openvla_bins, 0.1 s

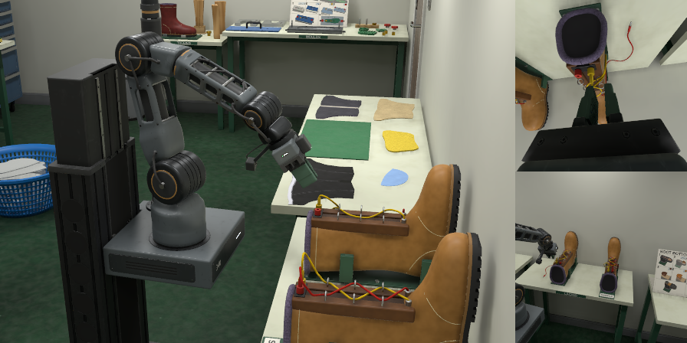R 115 15 1551, 56 80 22, 13 -34 93, 14. Base. Camera 799, 0 -93 -36

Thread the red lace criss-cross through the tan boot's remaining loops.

142 127 139 128 130 131 63 128 128 128
